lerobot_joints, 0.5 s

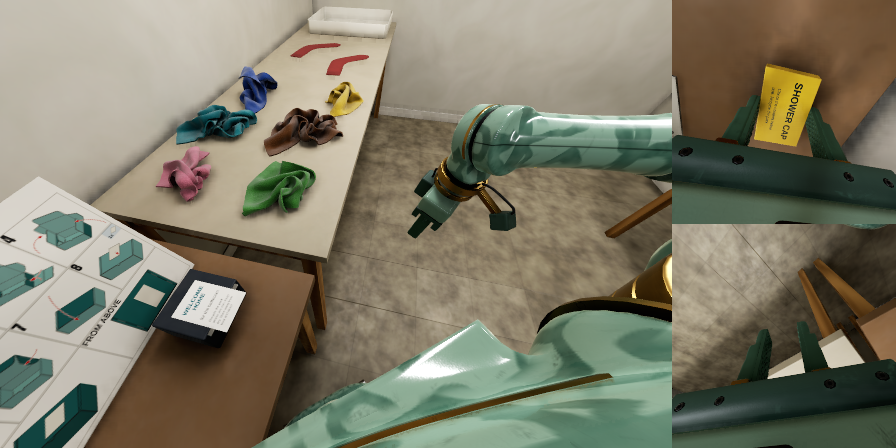R joints 91 85 -85 144 110 -97 64, 347 -303 157, 16 7 -98, -41 91 0, 31. L joints 70 81 -83 62 120 -80 -30, 393 671 31, 1 0 -100, 52 85 1, 53. Torso joints 279. Base. Head -25 52. Camera 159 -31 527, 56 -26 -79, -42 -91 0
{"right_j1.pos": 90.9, "right_j2.pos": 84.5, "right_j3.pos": -84.6, "right_j4.pos": 143.5, "right_j5.pos": 109.9, "right_j6.pos": -96.5, "right_j7.pos": 64.4, "right_grip.pos": 28, "left_j1.pos": 70.1, "left_j2.pos": 81.1, "left_j3.pos": -82.7, "left_j4.pos": 61.5, "left_j5.pos": 119.7, "left_j6.pos": -80.3, "left_j7.pos": -29.7, "left_grip.pos": 48, "t1.pos": 278.9, "forward.pos": 0.0, "left.pos": 0.0, "turn_left.pos": 0.0, "pan.pos": -25.0, "tilt.pos": 52.0}

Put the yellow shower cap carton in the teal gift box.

{"right_j1.pos": 90.9, "right_j2.pos": 84.6, "right_j3.pos": -84.6, "right_j4.pos": 143.6, "right_j5.pos": 109.9, "right_j6.pos": -96.5, "right_j7.pos": 64.5, "right_grip.pos": 28, "left_j1.pos": 80.9, "left_j2.pos": 83.3, "left_j3.pos": -75.4, "left_j4.pos": 72.9, "left_j5.pos": 121.5, "left_j6.pos": -102.1, "left_j7.pos": -6.9, "left_grip.pos": 43, "t1.pos": 279.0, "forward.pos": 0.1, "left.pos": -0.1, "turn_left.pos": 0.0, "pan.pos": -24.8, "tilt.pos": 52.0}
